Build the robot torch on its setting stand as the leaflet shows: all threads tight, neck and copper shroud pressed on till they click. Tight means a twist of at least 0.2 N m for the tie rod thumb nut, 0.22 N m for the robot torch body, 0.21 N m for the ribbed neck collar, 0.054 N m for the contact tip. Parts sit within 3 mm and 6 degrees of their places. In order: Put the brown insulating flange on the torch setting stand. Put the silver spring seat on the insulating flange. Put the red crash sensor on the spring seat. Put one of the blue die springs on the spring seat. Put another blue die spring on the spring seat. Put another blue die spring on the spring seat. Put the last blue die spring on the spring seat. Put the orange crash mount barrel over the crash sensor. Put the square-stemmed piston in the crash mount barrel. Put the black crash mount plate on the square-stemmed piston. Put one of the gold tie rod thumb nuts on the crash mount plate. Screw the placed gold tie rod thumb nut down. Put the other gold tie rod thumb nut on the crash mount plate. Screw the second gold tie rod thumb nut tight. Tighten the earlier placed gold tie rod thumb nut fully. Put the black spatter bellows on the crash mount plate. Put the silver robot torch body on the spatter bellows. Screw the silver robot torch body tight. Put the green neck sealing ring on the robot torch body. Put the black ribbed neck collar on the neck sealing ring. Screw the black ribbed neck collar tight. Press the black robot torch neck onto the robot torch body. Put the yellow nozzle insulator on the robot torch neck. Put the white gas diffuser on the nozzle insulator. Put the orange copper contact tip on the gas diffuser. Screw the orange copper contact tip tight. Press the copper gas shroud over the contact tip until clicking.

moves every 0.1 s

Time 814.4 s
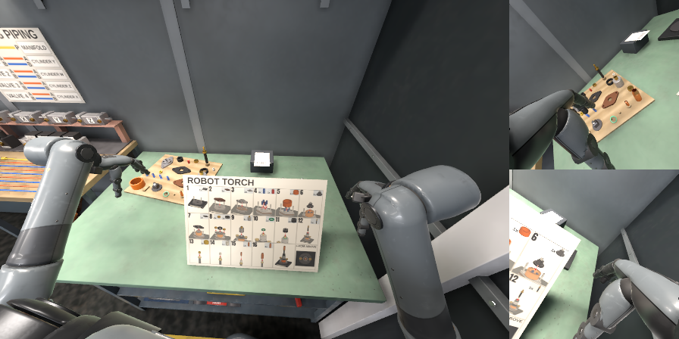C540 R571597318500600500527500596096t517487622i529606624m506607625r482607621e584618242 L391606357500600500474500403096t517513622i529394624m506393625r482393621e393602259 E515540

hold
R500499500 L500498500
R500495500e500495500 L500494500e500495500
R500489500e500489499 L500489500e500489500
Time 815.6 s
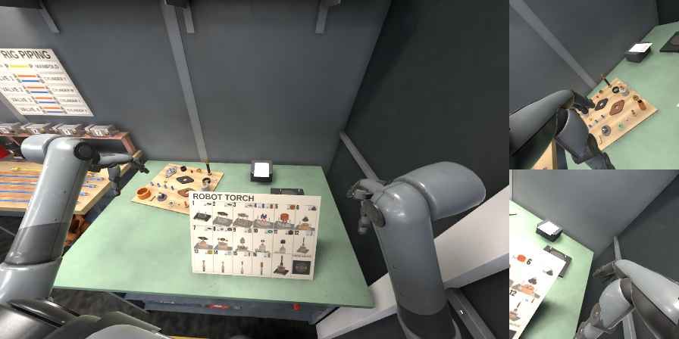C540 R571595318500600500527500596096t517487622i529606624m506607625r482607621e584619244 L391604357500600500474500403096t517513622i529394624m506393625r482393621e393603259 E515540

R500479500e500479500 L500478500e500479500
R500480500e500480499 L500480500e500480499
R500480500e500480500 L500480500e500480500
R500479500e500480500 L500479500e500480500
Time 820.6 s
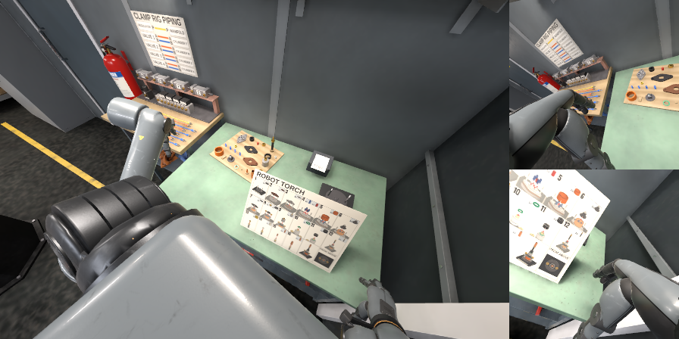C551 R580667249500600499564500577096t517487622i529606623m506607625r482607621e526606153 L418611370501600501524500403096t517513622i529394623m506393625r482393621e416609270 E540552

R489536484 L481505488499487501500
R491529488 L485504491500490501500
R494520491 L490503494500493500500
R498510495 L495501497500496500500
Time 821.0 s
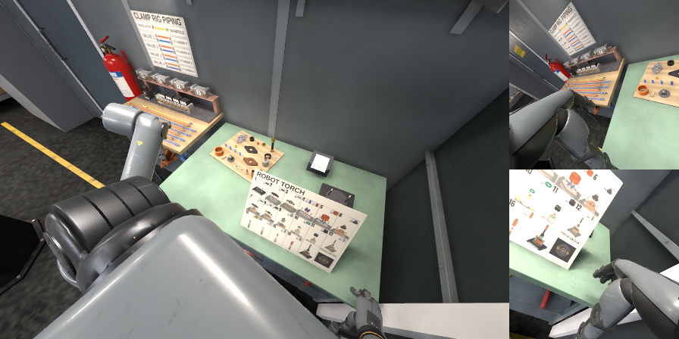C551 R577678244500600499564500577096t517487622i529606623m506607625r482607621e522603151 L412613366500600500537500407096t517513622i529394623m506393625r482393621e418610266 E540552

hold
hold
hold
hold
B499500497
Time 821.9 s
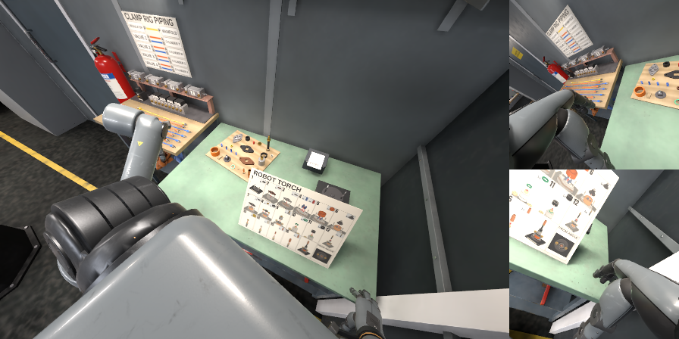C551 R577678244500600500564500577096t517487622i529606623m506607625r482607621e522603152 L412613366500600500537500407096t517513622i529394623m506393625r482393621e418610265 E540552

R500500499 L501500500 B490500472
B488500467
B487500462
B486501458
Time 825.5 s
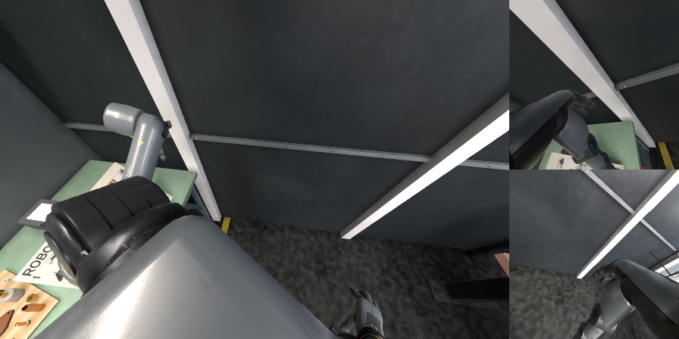C551 R577678244500600500564500577096t517487622i529606623m506607625r482607621e523603153 L412613367500600500537500407096t517513622i529394623m506393625r482393621e417610266 E540552

B482502450
B484502454
B486502458
R500500501 B487502462
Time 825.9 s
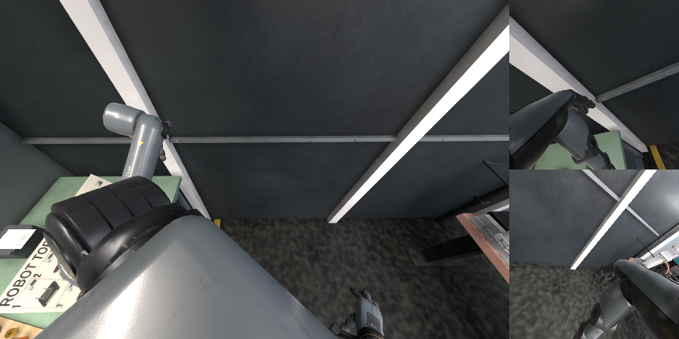C551 R577678244500600500564499577096t517487622i529606623m506607625r482607621e523603152 L412613367500600500537500407096t517513622i529394623m506393625r482393621e418610266 E540552

B488502467
L500500500500499500500 B490502472
L499500500 B492501477
B494501481
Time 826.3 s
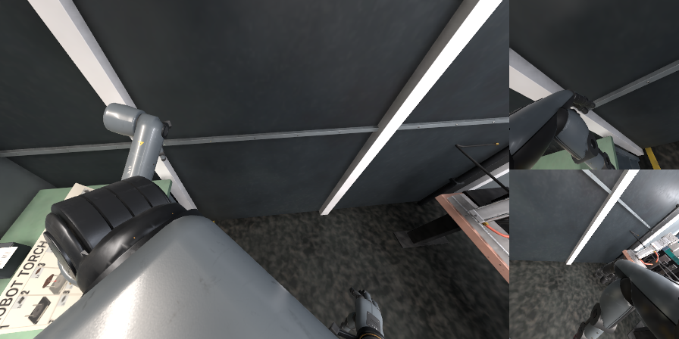C551 R577678244500600500564499577096t517487622i529606623m506607625r482607621e522603152 L412613367500600500538500407096t517513622i529394623m506393625r482393621e418610266 E540552

B495501484
R500500501 L500500500 B497501489
B499501494
hold
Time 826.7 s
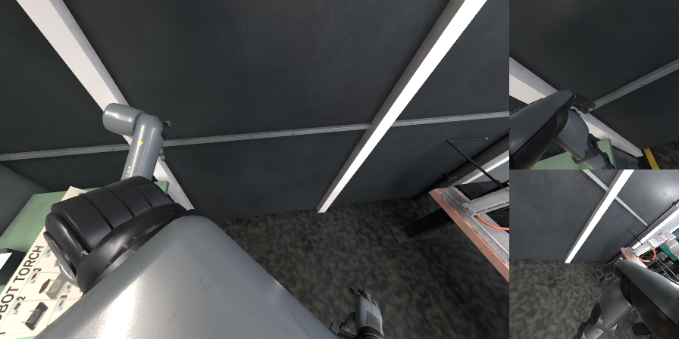C551 R577678244500600500564500577096t517487622i529606623m506607625r482607621e521603151 L412613366500600500537500407096t517513622i529394623m506393625r482393621e418610266 E540552

hold
B499500501
B494500507
B486500516
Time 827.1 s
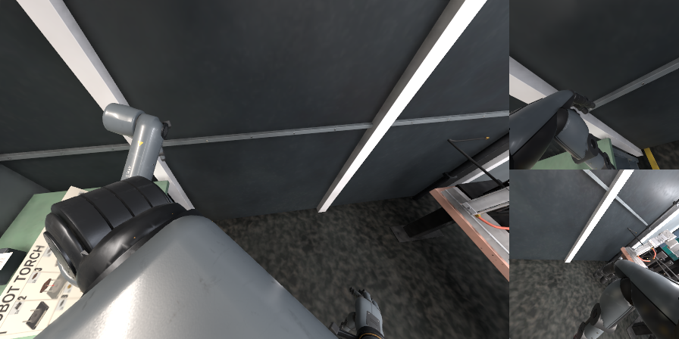C551 R576678243500600500564500577096t517487622i529606623m506607625r482607621e521603151 L412613366500600500537500407096t517513622i529394623m506393625r482393621e418610266 E540552

B476499529
L496499496 B468498544
R497498498 B460497555
R498499499 L496499497 B452496562
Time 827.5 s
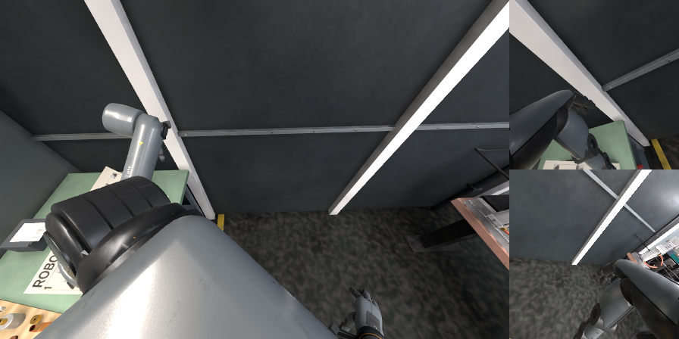C551 R577678244500600500564500577096t517487622i529606623m506607625r482607621e521603152 L412613366500600500537500407096t517513622i529394623m506393625r482393621e420610269 E540552

B445495568
B441494571
B437494574
B433493575
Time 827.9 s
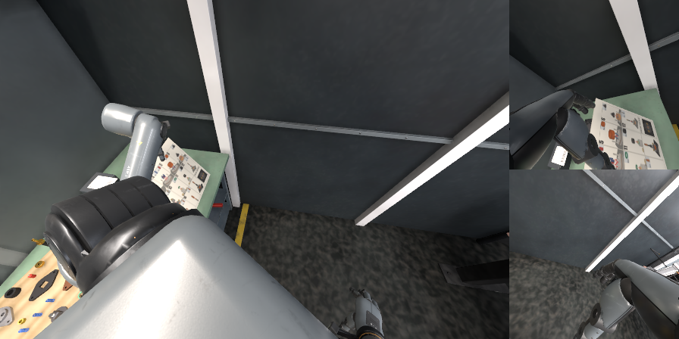C551 R577678244500600500564500577096t517487622i529606623m506607625r482607621e522603153 L412613366500600500537500407096t517513622i529394623m506393625r482393621e422610270 E540552

R500500499 L500499498 B431493575
B430493574
B431493571
L502499499 B433493569
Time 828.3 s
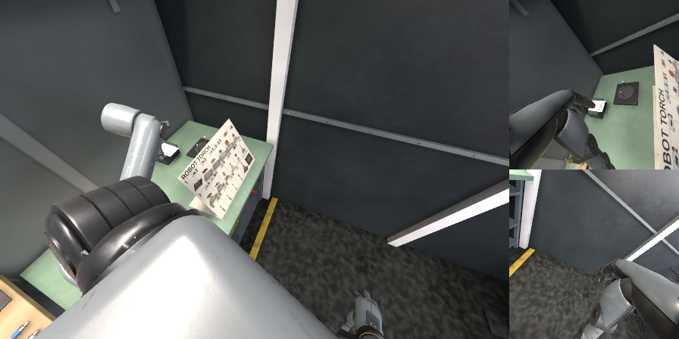C551 R577678244500600500564500577096t517487622i529606623m506607625r482607621e522603153 L412613366500600500537500407096t517513622i529394623m506393625r482393621e422610271 E540552

B436494564
B441495558
B446495552
B452496547
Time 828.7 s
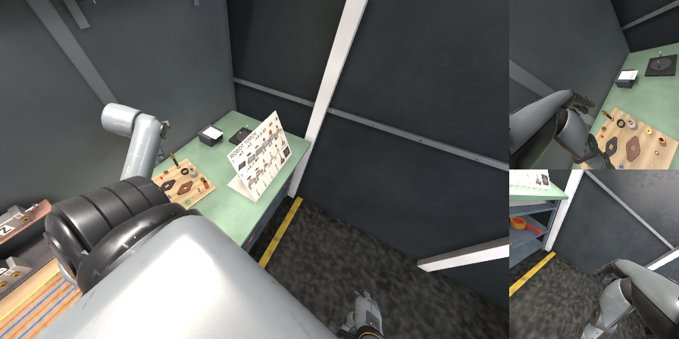C551 R577678244501600500564499577096t517487622i529606623m506607625r482607621e522603153 L412613366500600500537500407096t517513622i529394623m506393625r482393621e421610270 E540552

L503500501 B459497539
B467497530
L503500502 B476498521
R502501501 B485498509
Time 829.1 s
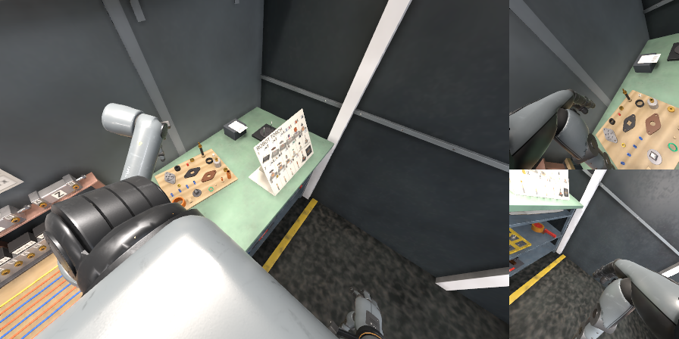C551 R577678245501600500564499577096t517487622i529606623m506607625r482607621e522603153 L412613367500600501537500407096t517513622i529394623m506393625r482393621e419610268 E540552

L504500503 B494498500
R503501501
hold
hold
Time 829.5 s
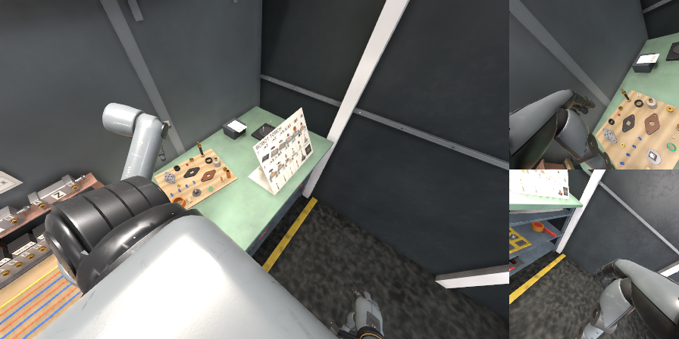C551 R577678244500600500564500577096t517487622i529606623m506607625r482607621e520603151 L412613366500600500537500407096t517513622i529394623m506393625r482393621e417610265 E540552

hold
L498500499
hold
hold
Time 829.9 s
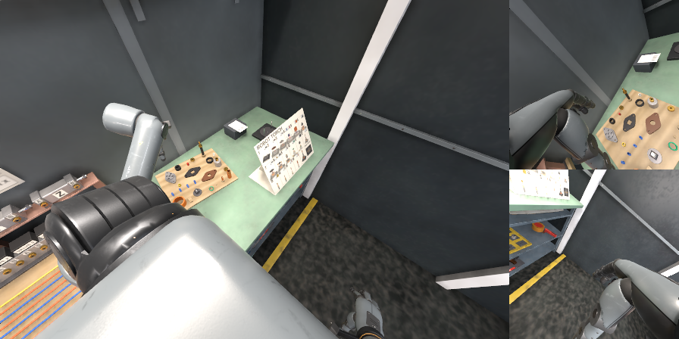C551 R577678244500600500564500577096t517487622i529606623m506607625r482607621e521603151 L412613367500600500537500407096t517513622i529394623m506393625r482393621e418610266 E540552

hold
hold
B500500500
Lm500505500r500501500
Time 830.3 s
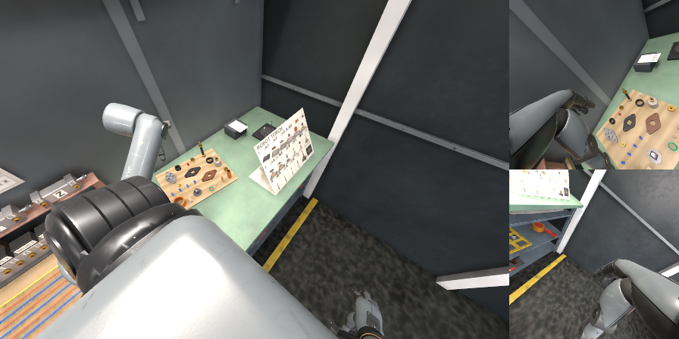C551 R577678244500600500564500577096t517487622i529606623m506607625r482607621e521603151 L412613366500600500537500407096t517513622i529394623m506393625r482393621e418610266 E540552

Lm500529496r502518501
Lm500553478r504547491
Li500501500m500552461r505561462
Lm500530457r503544447
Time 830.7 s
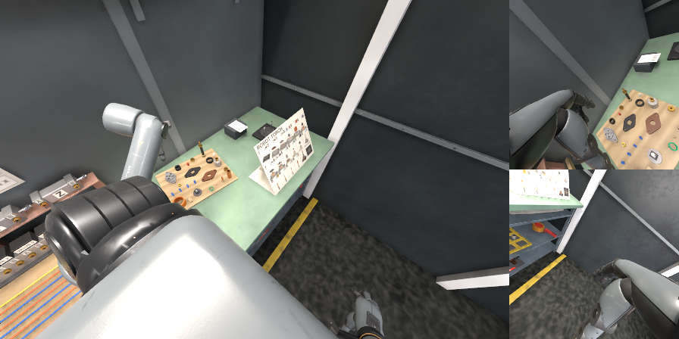C551 R577678244500600500564500577096t517487622i529606623m506607625r482607621e521603151 L412613366500600500537500407073t517513622i529395624m506452594r487453597e418610266 E540552

Lm500510473
Lm500501490
Lm500501497r500500495
L501502501t500498501i499506502
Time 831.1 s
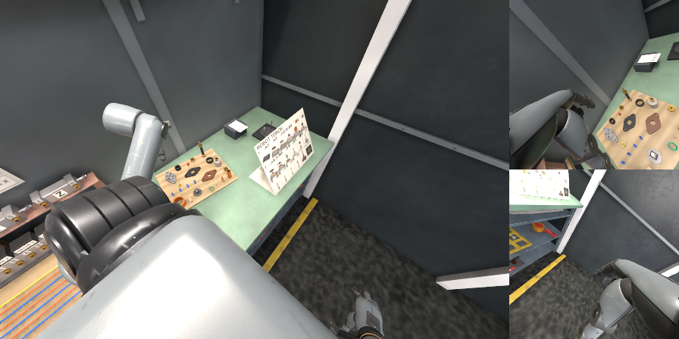C551 R577678244500600500564500577096t517487622i529606623m506607625r482607621e521603151 L412613367500600500537500407071t517513622i529395624m506456576r487460568e418610266 E540552

L505514506t500493502i499513502
L511530511t500489502i499515499
L515543516500499500500t500489501i499511497
L518550520t500489498i500508492
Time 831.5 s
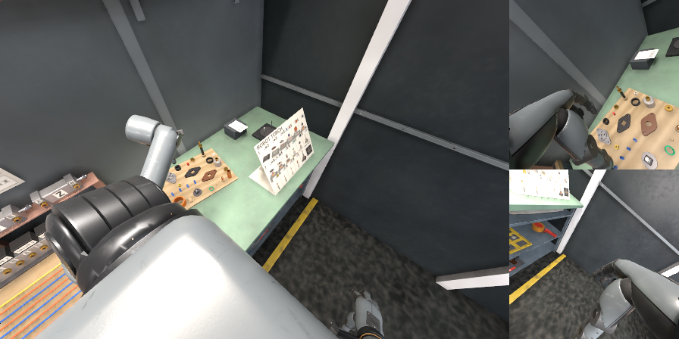C551 R577678244500600500564500577096t517487622i529606623m506607625r482607621e521603151 L417627372500600500538500408049t517501624i527413623m506457575r487460567e422613266 E540552

L520553521t500490493
L520554521t500491495i500503498
L519554520501499500500t500487501i499512496m500500498r500499498
L519554520t500502501i500500498m500499500r500499500
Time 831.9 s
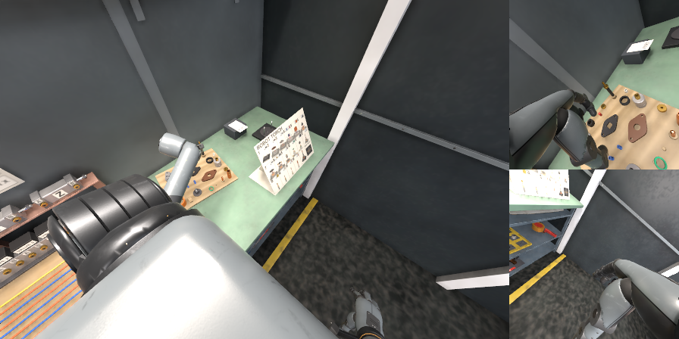C551 R577678244500600500564500577096t517487622i529606623m506607625r482607621e521603151 L425651381500600500539500408031t517487621i527423616m506456574r487460566e429617269 E540552

L519554520500499500500t500501496i500497500e516507514
L519554520t501493497i500504500m500500499r500500499e516505517
L517551519501499500500t500503498i500498500m500501500r500501500e518505518
L516547517t500501500i500501499e518504518
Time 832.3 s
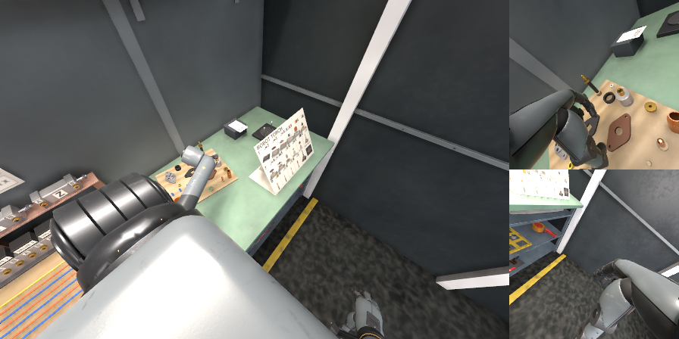C551 R577678244500600500564500577096t517487622i529606623m506607625r482607621e521603151 L433674389500600499540499408033t517488618i527421617m506456574r487460566e437619276 E540552

L512537513t500494499i500505498m500500498r500500498
L507525508t500502498i501497500m500500501r500499500
L503513503t500504497m500500501r500500501
L501504501
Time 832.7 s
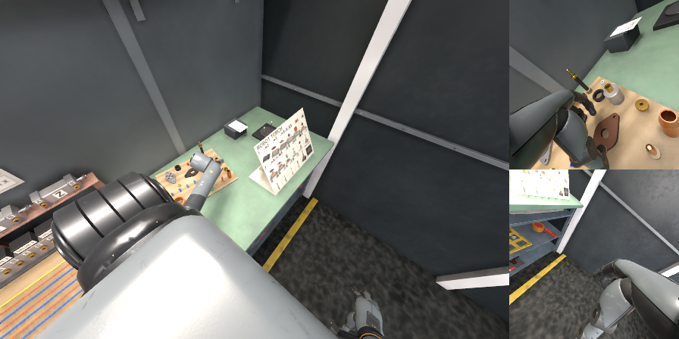C551 R577678244500600500564500577096t517487622i529606623m506607625r482607621e521603151 L436684392500600500540500408036t517490615i527418616m506457575r487460566e441620281 E540552

hold
hold
hold
L499508500
L499516500
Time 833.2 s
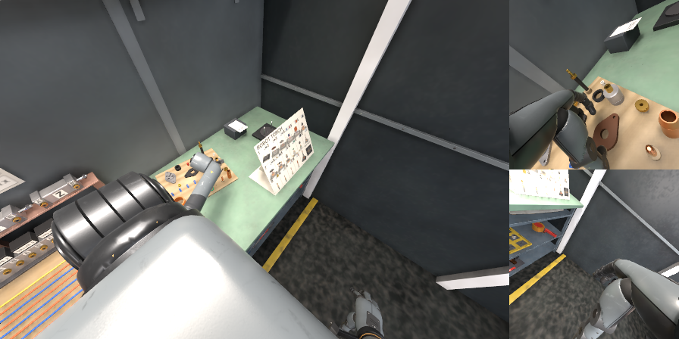C551 R577678244500600500564500577096t517487622i529606623m506607625r482607621e521603151 L436685393500600500540500409038t517491615i527417616m506457575r487460567e442620282 E540552

L499517500
L499514500
L500510500
L500507500
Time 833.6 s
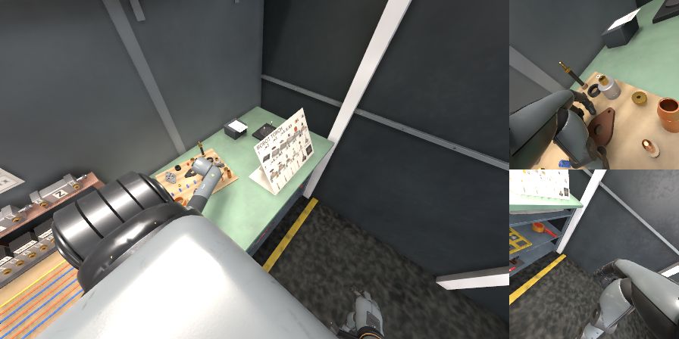C551 R577678244500600500564500577096t517487622i529606623m506607625r482607621e521603151 L436691393500600500540500409038t517491615i527417616m506457575r487460567e443620283 E540552

hold
L500501500
hold
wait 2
L500501500
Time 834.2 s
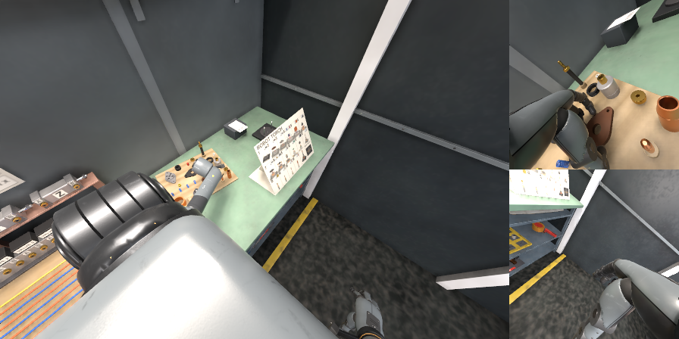C551 R577678244500600500564500577096t517487622i529606623m506607625r482607621e521603151 L436692393500600500540500409038t517491615i527417616m506457575r487460567e443620284 E540552

L500502500
L500502500
L500502500
L500502500
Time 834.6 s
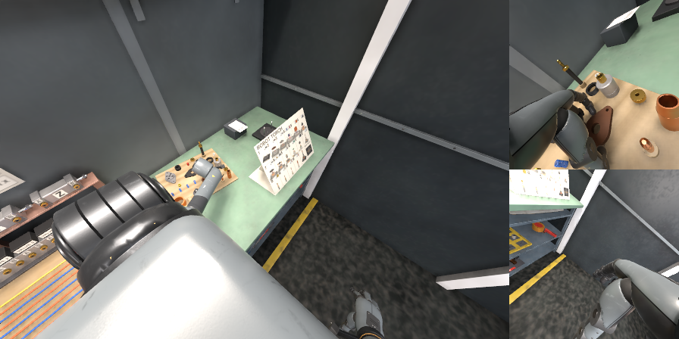C551 R577678244500600500564500577096t517487622i529606623m506607625r482607621e521603151 L436693393500600500540500409038t517491615i527417616m506457575r487460567e444620284 E540552

L500502500
L500502499
L500503499
L500504499
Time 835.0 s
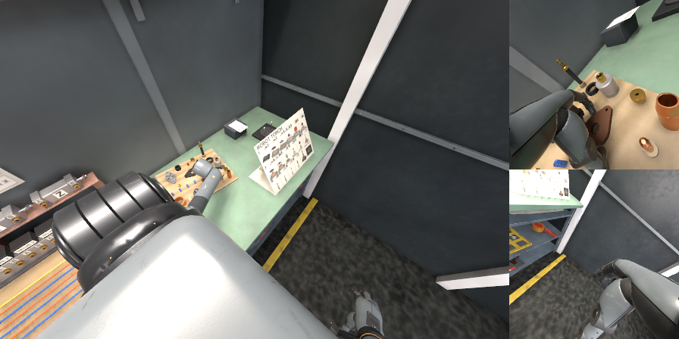C551 R577678244500600500564500577096t517487622i529606623m506607625r482607621e521603151 L436694393500600501540500409038t517491615i527417616m506457575r487460567e444620284 E540552

L500504500
L500505499
L500505499
L500504500
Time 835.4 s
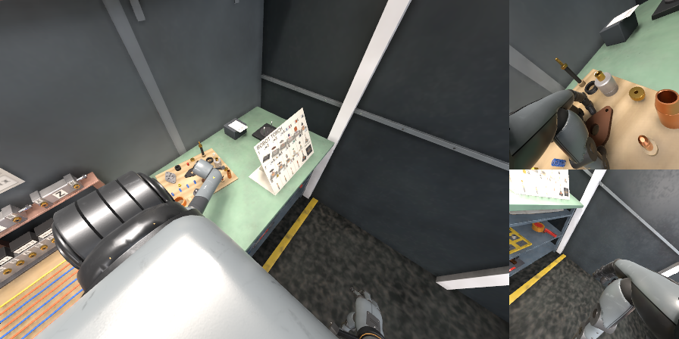C551 R577678244500600500564500577096t517487622i529606623m506607625r482607621e521603151 L436695393500600500540500409038t517491615i527417616m506457575r487460567e444620285 E540552

L500504500
L500505500
L500506500
L500501501
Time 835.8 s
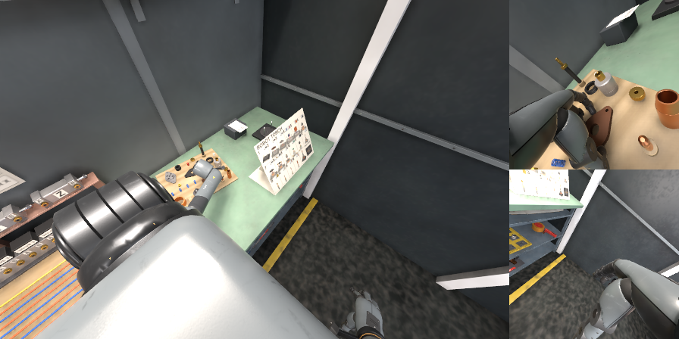C551 R577678244500600500564499577096t517487622i529606623m506607625r482607621e521603152 L436695393500600501540500409038t517491614i527417616m506457575r487460567e444620286 E540552

Lt499499501
hold
Li500499500
Lt500499500
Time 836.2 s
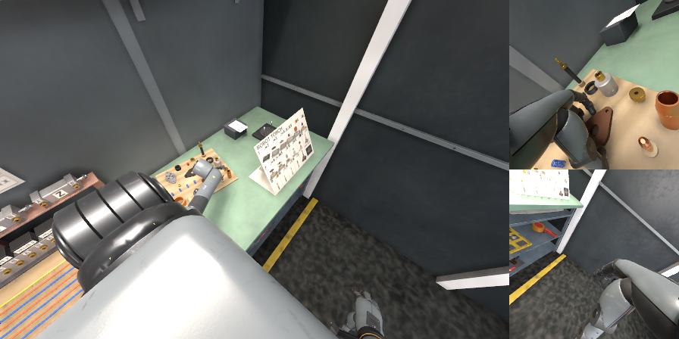C551 R577678244500600500564500577096t517487622i529606623m506607625r482607621e521603151 L436695393500600500540500409038t517491615i527417616m506457575r487460567e444620285 E540552

hold
L500501500t501495494i500505494
hold
Lt500497497i500502498
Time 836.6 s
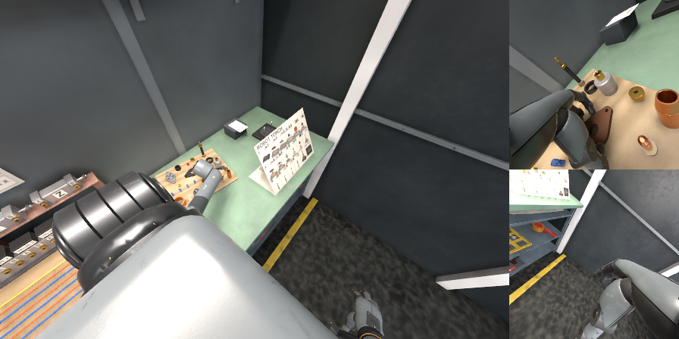C551 R577678244500600500564500577096t517487622i529606623m506607625r482607621e521603151 L436695393500600500540500409033t518487611i527420611m506457575r487460567e444620285 E540552

Lt500498503i500503503m500500499r500500499
Lm500500498r500500498
Lt500496499i500505498
Li500505496m500500498r500499498
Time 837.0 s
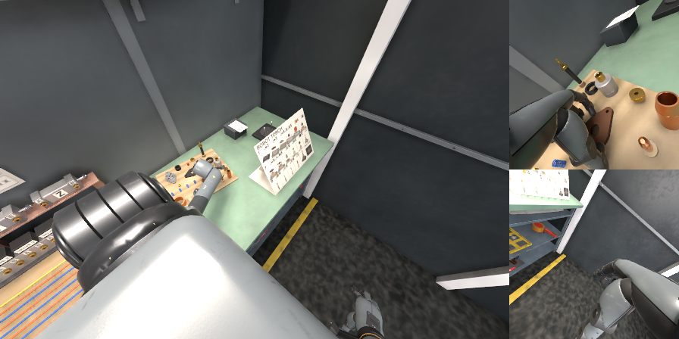C551 R577678244500600500564500577096t517487622i529606623m506607625r482607621e521603152 L436694393500600500540500409031t517486612i527421614m506456573r487460565e444620285 E540552

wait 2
Lt501495499m500500499r500500499
hold
Lt501493499i500506499m500500499r500500499
hold
Lt501492499i500508498m500500499r500500499
hold
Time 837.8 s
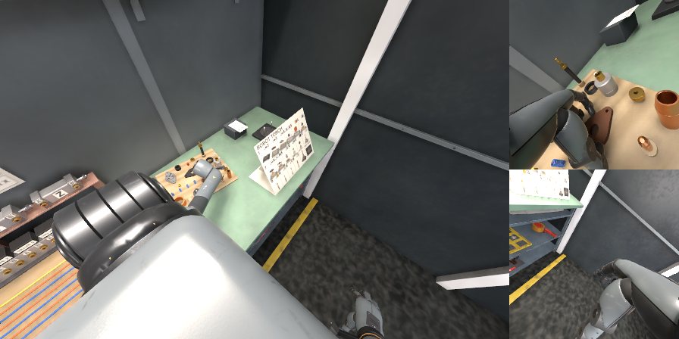C551 R577678244500600500564500577096t517487622i529606623m506607625r482607621e521603151 L436695393500600500540500409031t517486610i527421611m506456571r487459563e444620285 E540552

Lt501491499i499509498m500500499r500500499
hold
Lt501489498i499510497m500500499
hold
Lt502488498i499512497m500500499r500500499
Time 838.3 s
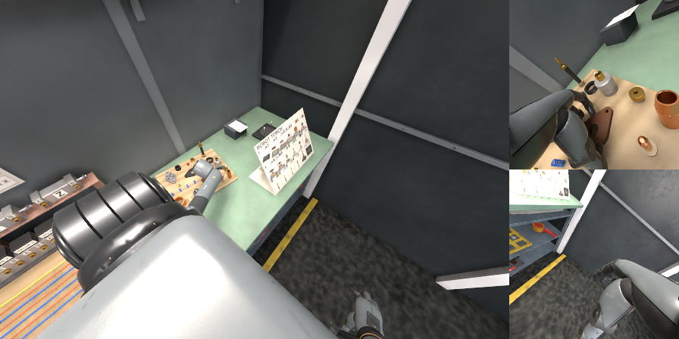C551 R577678244500600500564500577096t517487622i529606623m506607625r482607621e521603151 L436695393500600500541500409031t516486610i527421611m506456569r487459561e444620285 E540552

hold
Lt503486498i499513497m500500499
hold
L500500500t503485497i499514496m500500499r500499499
L500499500
L500496500t503484496i499516495m500499499
L500492500
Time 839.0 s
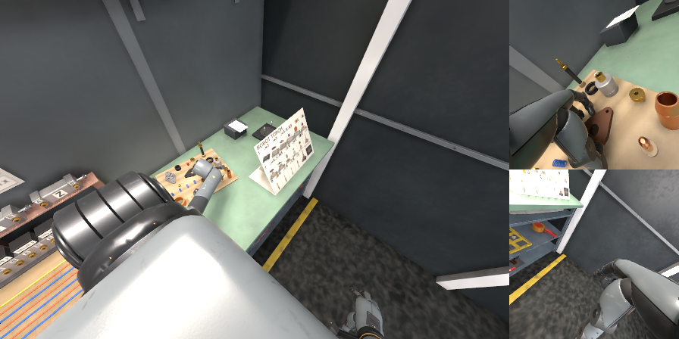C551 R577678244500600500564500577096t517487622i529606623m506607625r482607621e521603151 L436694393500600500540500409031t516486610i527421611m506456567r487458560e444620284 E540552

L499486499500503500500t503482496i498517494m500500499r500500499
L497477496500510500500
L495472493500518500500t504481496i499518494m500500499
L493475490500526500500
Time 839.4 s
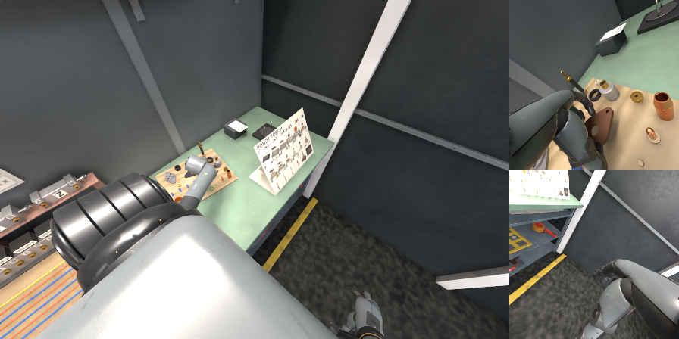C551 R577678244500600500564500577096t517487622i529606623m506607625r482607621e521603151 L434684390500600500522500402031t516486611i527421611m506456566r487458559e436619280 E540552

L493480488499531500500t504480495i499520493m500500499r500500499
L493485488499531500500
L493488489500530499500t503478494i498521492m500500499
L494490489500529499500
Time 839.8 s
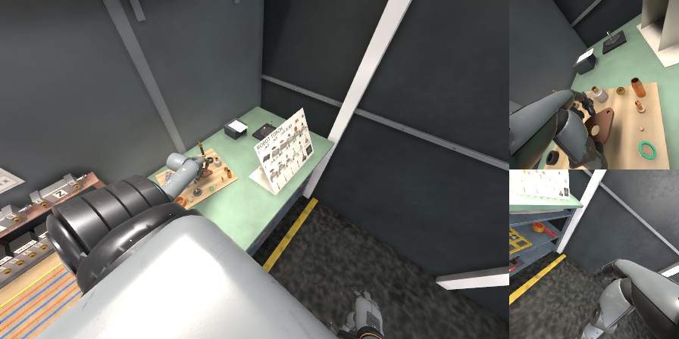C551 R577678244500600500564500577096t517487622i529606623m506607625r482607621e521603151 L432678385499600500476500403031t516486611i527421611m506456565r487458558e416609276 E540552

L494491489499528500500
L494492490499525500500t505476493i498523491m500500499r500499499
L494493491499524499500
L494494491499524499500
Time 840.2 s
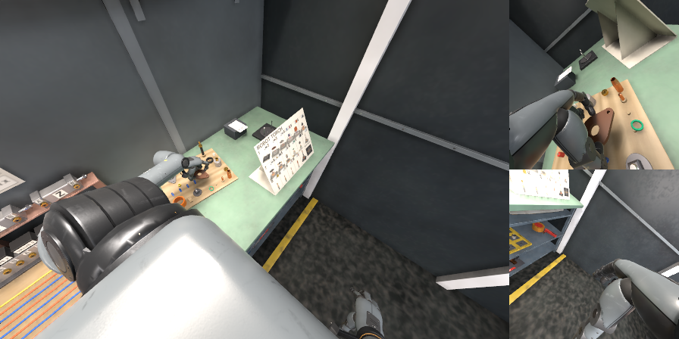C551 R577678244500600500564500577096t517487622i529606623m506607625r482607621e521603151 L429675381499600500442499419031t516486611i527421611m506456565r486457557e403595280 E540552

L494494491499525499500t505474492i498524490m500499499r500500499
L493494490499526500500
L494493490500527499500
L494494490500528499500
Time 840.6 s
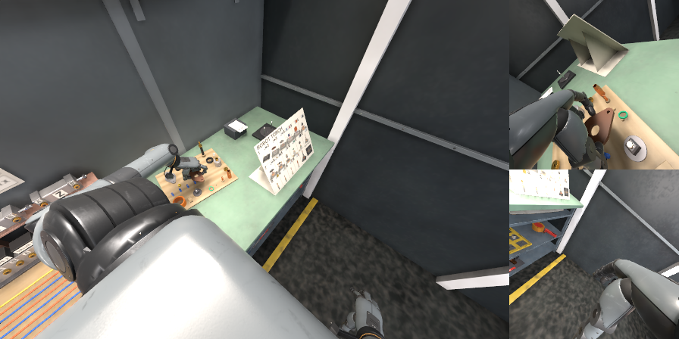C551 R577678244500600500564500577096t517487622i529606623m506607625r482607621e521603151 L426672376499600500415500448031t516486611i527421611m506455564r486457557e399589285 E540552

L493494489499530500500
L491494487499534500500
L491493486499537500500
L491494486499538500500
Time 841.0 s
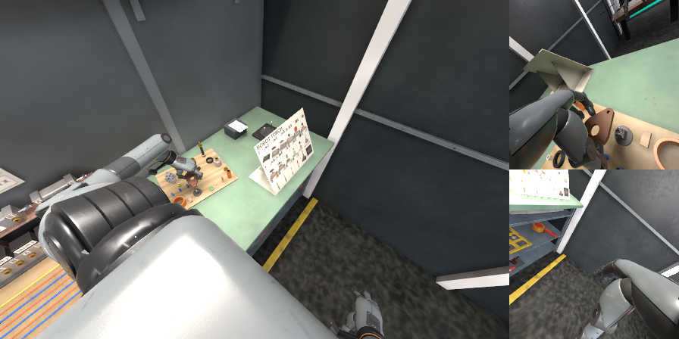C551 R577678244500600500564500577096t517487622i529606623m506607625r482607621e521603151 L423670370499600500400499498031t516486611i527421611m506455564r486457557e401587291 E540552

L491495485499538500500
L491494485499538500500
L491495485499538500500
L491495486499538500500
